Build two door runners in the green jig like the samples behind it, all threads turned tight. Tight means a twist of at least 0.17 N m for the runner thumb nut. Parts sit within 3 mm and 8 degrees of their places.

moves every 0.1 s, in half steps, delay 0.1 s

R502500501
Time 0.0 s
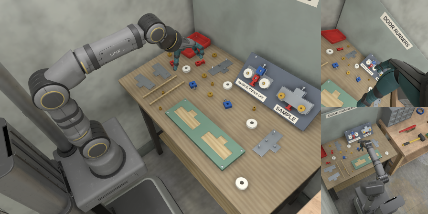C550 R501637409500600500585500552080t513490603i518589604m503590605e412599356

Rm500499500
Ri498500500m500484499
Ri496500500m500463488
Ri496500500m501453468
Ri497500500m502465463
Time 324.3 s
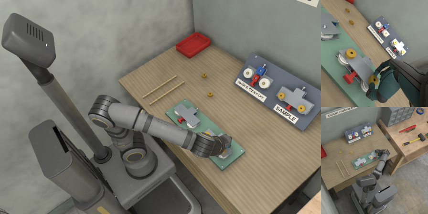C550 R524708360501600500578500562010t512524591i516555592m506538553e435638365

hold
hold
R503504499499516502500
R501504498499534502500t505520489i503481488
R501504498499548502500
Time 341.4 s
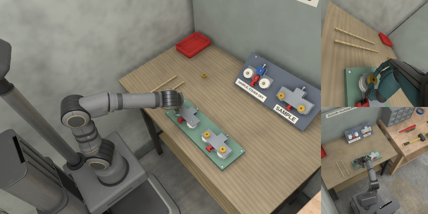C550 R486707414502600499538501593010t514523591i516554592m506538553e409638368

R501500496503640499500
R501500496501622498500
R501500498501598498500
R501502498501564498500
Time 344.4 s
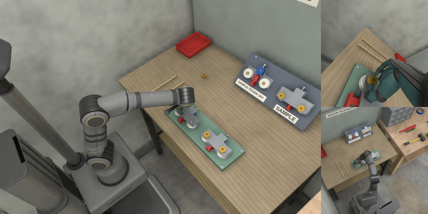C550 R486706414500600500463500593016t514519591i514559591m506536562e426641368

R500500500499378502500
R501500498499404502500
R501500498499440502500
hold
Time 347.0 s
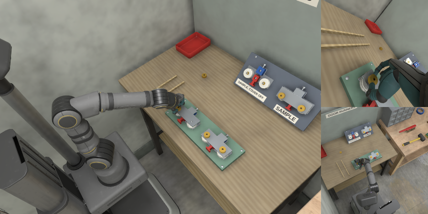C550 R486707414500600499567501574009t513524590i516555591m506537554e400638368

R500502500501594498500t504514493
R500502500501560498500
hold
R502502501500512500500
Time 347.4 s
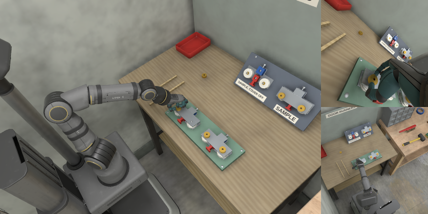C550 R485707414500600500597500525010t514523591i515555592m506538553e390641378

Rt503513494i502487494
hold
hold
R502502501500496500500t502508497i501492497
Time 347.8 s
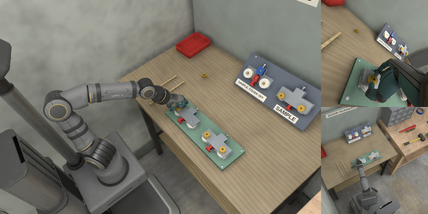C550 R485707414500600500598500520010t514523591i515555591m506538553e389641379

R500500500500488500500t500501500i500499500
R500500500500460500500t500499500i500501500
R502500501500426500500t500498500i500502500
R502500501499394502500t499497500i500502500
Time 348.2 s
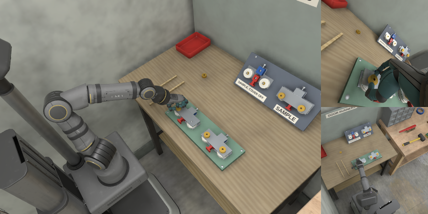C550 R485707414500600500596500526011t514523591i514556592m506538553e390640377

R502502501498376499500t499497500i500502500
R502502501498364499500i500501499
R504500501501358498500t500499500m500499502
R504498499503354499500m500500505
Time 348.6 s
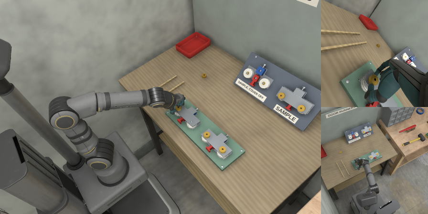C550 R485707414499600499561501579016t513519591i514559592m506538553e401638367

R504500499503354499500m500500505
R503500499503354499500m500500505e629526509
R502500501502354501500m499500505
R501500498502354501500
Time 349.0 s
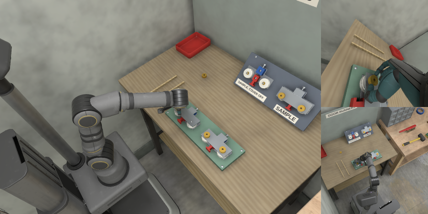C550 R485707415500600499483501599016t513519591i514559591m506537558e421639368

R501500498502358501500
R500500500500376500500m500500501
R500500500499402502500
R500498500499438502500
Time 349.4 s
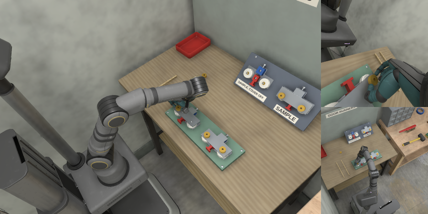C550 R485707414501600500417500556016t513519591i514559591m505537562e438647371

hold
hold
hold
hold
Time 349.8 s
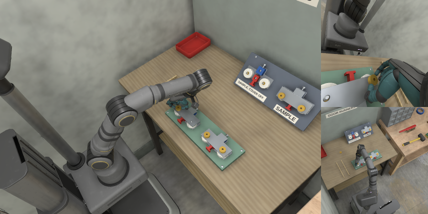C550 R485707414500600500405500531016t513519591i514559591m505537562e443650373

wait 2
R500500500t501505500i500496501
R500500500500502500500
R500500500500510500500i500495500
R500500500500522500500t501503498i501496498
R500502500500548500500t501513494i502487493m500500498
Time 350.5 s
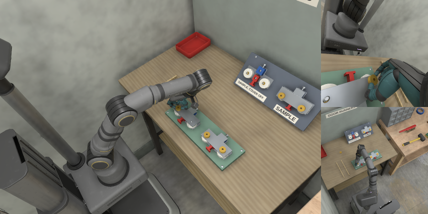C550 R485707414500600500406500534012t514522591i514556592m505537562e443650373

R500502500500576500500t502521489i504480487m500500497
R501502498500606500500t503523488i504480487
R501502498500626500500t504521490i504481489m500500497
R501502498500638500500t505516493i502485493
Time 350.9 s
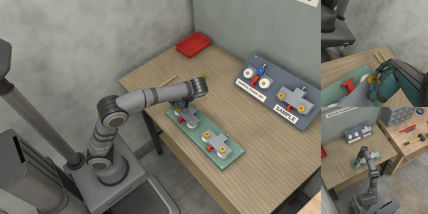C550 R485707415500600500430500571010t511523590i516555591m505537559e437645370

R501502498500642500500m500500497
R501502498500642500500t506517492i502484492
R499502497500642500500t506518491i499484491m500500498
R499504497500644500500m500500498
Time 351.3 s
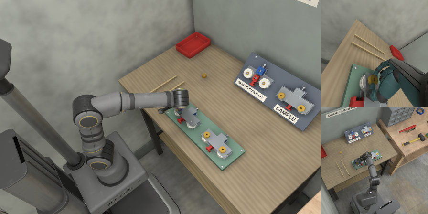C550 R485707414500600499502501600010t512523590i515554592m505537556e419639368

R501504498502642501500t505517492i502485492m500500498
R496502499502638501500t506515493m500500498e399506521
R498502499501632498500t506514494i499487493m500501498
R500502500501616498500
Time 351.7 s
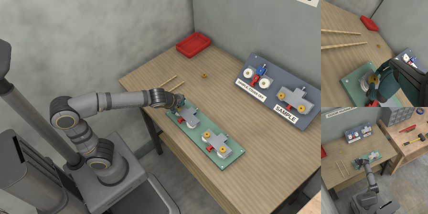C550 R485707414499600500574501568010t513524590i514555592m505537554e400638368

R500502500499594497500t504513494
R500502500501562498500i502487493
R502502501500534500500
hold
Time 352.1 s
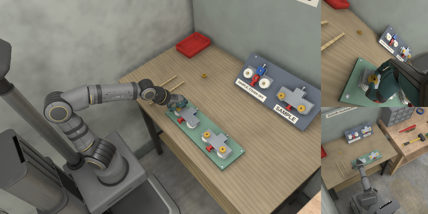C550 R485707414500600500597500523010t514524590i514555592m505538553e390640377

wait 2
Rt504514494i503486493
R502502501498498499500t503509497i502491496
R502502501498496499500t500502500i500498500
R501500503498482499500t499499500i499501500
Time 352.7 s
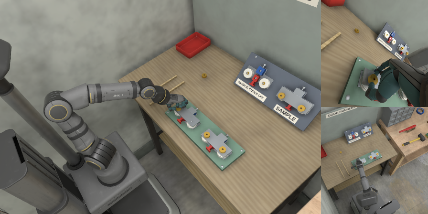C550 R485707414500600500598500520010t514523590i515555592m505538553e390641378

R501500503500450500500t499498500i499502500
R502498501500416500500t500498500i500502500
R503500499500390500500t500497500i500502500
R503502499500376500500
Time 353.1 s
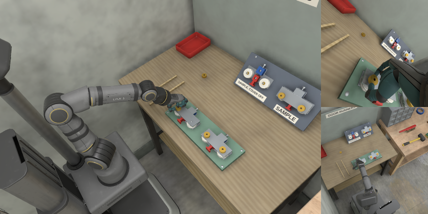C550 R485707414500600500591500541014t513521591i514558592m505538553e393639372

R504502501500364500500t500499500m500500501
R504500501501358498500m500499505
R504498501503354499500
R504498499503354499500m500500505
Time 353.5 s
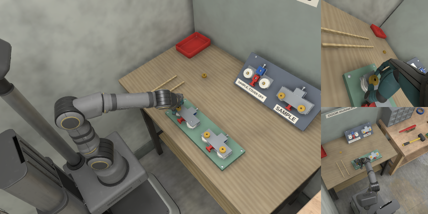C550 R485707414499600499540501592016t513519591i514559592m505538554e407637367

R503500499503354499500i500500499m500500505e626528512
R501500498502354501500t501500500
R501500498502354501500m500499503
R501500498502360501500
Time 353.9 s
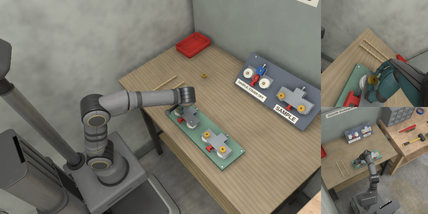C550 R485707415501600500459501591015t514520591i514559591m505537561e427641369

R500500500500382500500m500500501
R500500500500410500500
R500500500499446502500
hold
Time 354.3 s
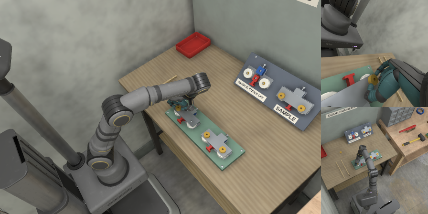C550 R485707415500600501409500542015t514519591i514559591m505537562e441648373

hold
hold
R500498500
hold
hold
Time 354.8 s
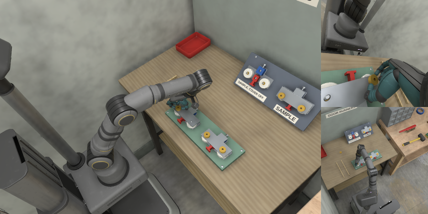C550 R485707414500600500405499532015t514519591i514559591m505537562e443650374

hold
Rt500503500i500497500
R500500500501502498500t500505500i500495500
R500500500501508498500
R500500500500522500500t500499500i500499500
R500500500500548500500t501508496i502492496m500500499
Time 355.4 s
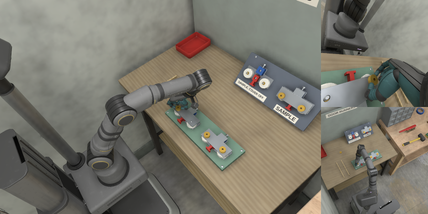C550 R485707414500600501406500533012t514522591i514556592m505537562e442649374

R500502500500576500500t502518492i503484491m500500497
R501502498500606500500t503524488i504479487
R501502498500626500500m500500497
R503502499500638500500t504522489i504480489m500500497
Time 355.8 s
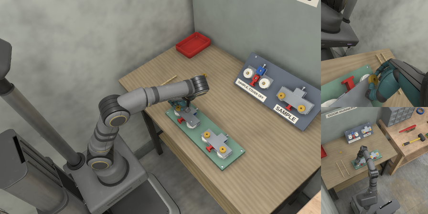C550 R485707415501600500424500565010t513523590i515555591m505537560e436645371

R503502499500642500500t506524487i504479487
R503502499500642500500m500500497
R501504498502642501500t506523487
R501504498502642501500t506522488i504480488m500500498
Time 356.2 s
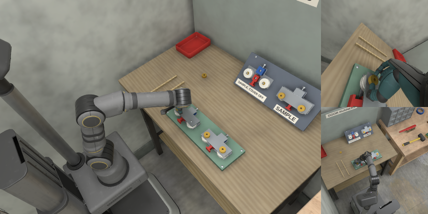C550 R485707414501600499493501600010t512523591i515555591m505537557e418639368

R501504496502642501500i504481489m500500498
R501504498500638500500t506520489m500500498e404506518
R501502498501632498500t506519490i504482490m500501498
R501504498501614498500
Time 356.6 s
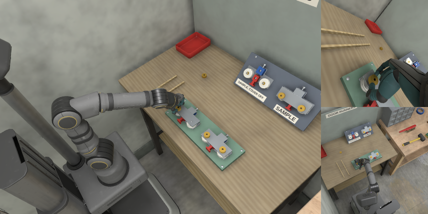C550 R485707414499600499567501574010t512523590i514556591m505537554e400638367

R500504500501594498500
R500504500500562500500t504518491i504482491
hold
Ri503483491
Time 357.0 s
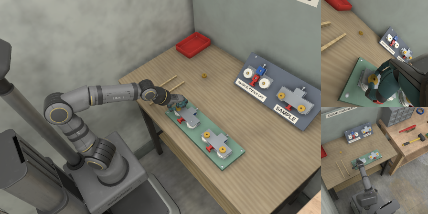C550 R485707414500600500597500525011t514523590i514555591m505538553e391640376

Rt503518491
hold
hold
Rt504510496i493487492
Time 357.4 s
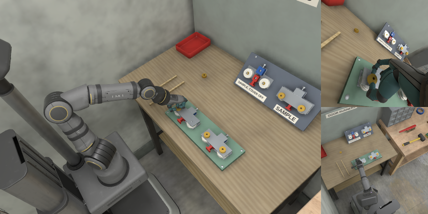C550 R485707413500600500598500520008t511524590i524553591m505538553e390640377

R501500504498488499500t502501500i497497499
R501498503498460499500t501499500i501500500
R500498500499424502500t501498500i504501500e534486448
R502500501499396502500t501497500i502502500
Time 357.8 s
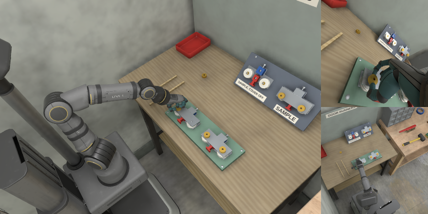C550 R485707414501600500597499526010t511524591i522555592m505538553e391640375

R504500501500378500500t500497500i502502500
R504500501500368500500t501498500i498503500m500499504
R504500501501360498500i494503500m500498506
R504500501501356498500t502499500m500499506
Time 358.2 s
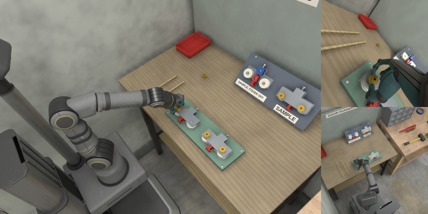C550 R485707414499600499563501578014t512521590i523557592m505537554e401638367

R504500501503354499500i495501500m500500505
R502500501503354499500i496500500m500501504
R501500498502354501500
R501500498502354501500i498500500
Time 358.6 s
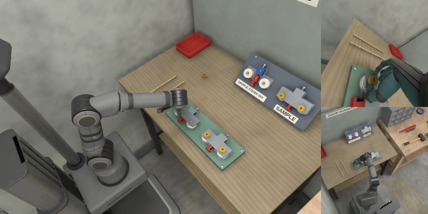C550 R485707415500600499485501599015t514520590i516559592m505536561e420639368

R501500498500356500500
R500500500500374500500
R500500500499400502500
R500500500499436502500
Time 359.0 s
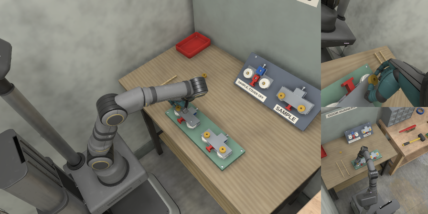C550 R485707415501600500418501557016t514520590i514559592m505537562e437646373

hold
R500500500500488500500
hold
hold
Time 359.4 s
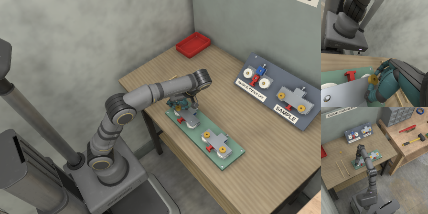C550 R485707415500600500405500532016t514520590i514559592m505537562e442649375

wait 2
Rt500504500i500495500
R501498498t501505500
hold
Rt500500499i500498499
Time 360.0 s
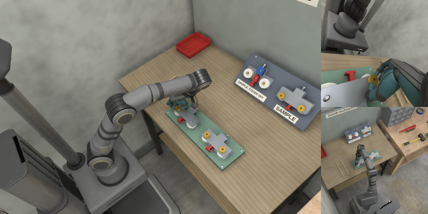C550 R485707415500600500405500532012t514522591i514556592m505537562e442649375

Rt501510496i502488494m500500498
Rt502519491i504481488m500500497
R500500500500502500500t503523488i505479486
R500500500500510500500t503522488m500500497
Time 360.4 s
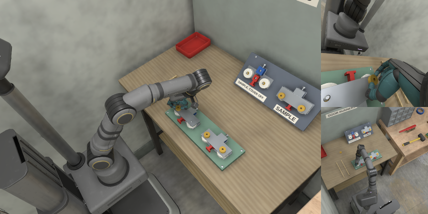C550 R485707415500600500405500532010t514523590i515555592m505537560e442649375

R500500500500528500500
R500502500500556500500t504521489i505479487m500500497
R500502500500586500500t504520490i504480489
R500504500502614501500t504519490i504481489m500500498
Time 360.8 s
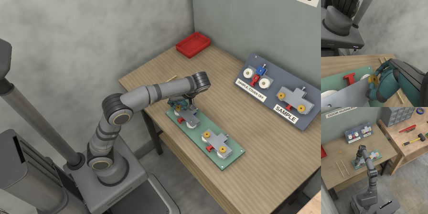C550 R485707414501600500413501550010t513523590i514555591m505537557e440648374

R502504501502630501500t503518491i503483490m500500498
R503504499501640503500t503516492i503484491m500500498
R501504498501642503500t503515493i501486492m500500498
R501504496499644502500i500486493m500501498
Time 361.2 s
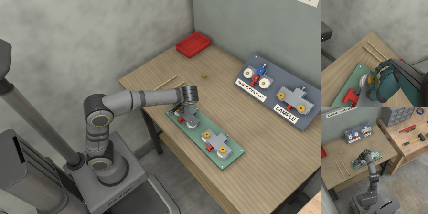C550 R485707415501600500468500595010t512523590i516554591m505537554e427641369

R501504498500644500500i502486493
R501504496500644500500
R501504496500642500500e393500502
R501504496503638499500
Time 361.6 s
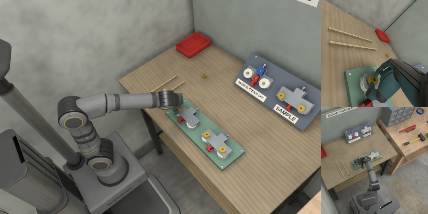C550 R485707414500600499547501588010t513523590i514555591m505538553e407637367

R501504498503628499500e419512547
R501504498501610498500
R501502498501586498500
R501504498500554500500
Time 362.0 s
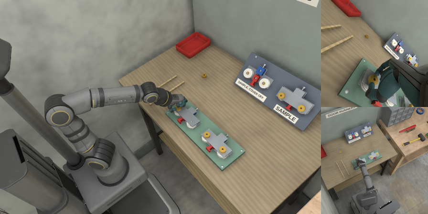C550 R485707414500600500593500537010t514523590i514555591m505538553e393639372

hold
hold
hold
hold
